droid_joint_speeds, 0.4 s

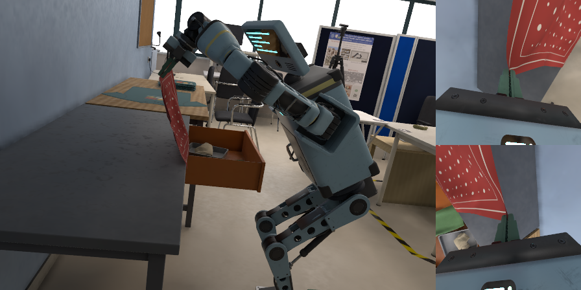R joints 152 29 -81 74 84 -94 -45, 655 -195 517, 55 1 -84, 84 -1 55, 2. L joints 148 30 -79 77 81 -94 -45, 658 192 492, 55 -1 -84, -84 1 -55, 2. Torso joints 294. Base. Camera 541 1458 618, -8 -96 -27, -99 5 13

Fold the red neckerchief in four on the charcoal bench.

[-0.10, 0.04, -0.08, 0.08, -0.04, 0.14, 0.04, 1.00, -0.13, 0.03, -0.03, 0.05, -0.08, 0.11, 0.03, 1.00, 0.002, 0.000, 0.000, 0.000]
